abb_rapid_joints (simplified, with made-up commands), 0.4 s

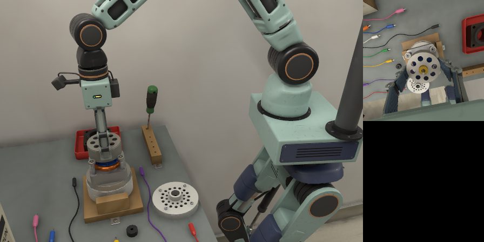R joints 1 31 19 96 -11 55 10, 530 116 178, 0 0 -100, 20 -98 0, 82. Torso joints 386. Base. Camera 385 810 642, -6 -86 -51, -100 7 0
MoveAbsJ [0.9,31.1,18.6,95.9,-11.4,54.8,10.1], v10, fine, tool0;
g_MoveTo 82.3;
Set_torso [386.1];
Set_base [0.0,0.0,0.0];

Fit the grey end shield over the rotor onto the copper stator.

MoveAbsJ [0.3,33.7,17.8,97.6,-12.4,50.6,10.9], v80, fine, tool0;
g_MoveTo 72.7;
Set_base [0.1,-0.1,0.0];
